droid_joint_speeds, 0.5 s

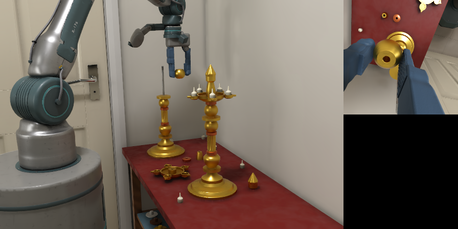R joints -29 25 87 0 69 -53, 528 280 332, -1 0 -100, -99 13 1, 41. Torso joints 127. Base. Camera -44 -1100 520, 36 90 -22, 92 -38 -3

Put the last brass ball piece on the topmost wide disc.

[-0.27, 0.07, -0.33, 0.00, 0.24, 0.29, 0.65, 0.000, 0.000, 0.000, 0.000]
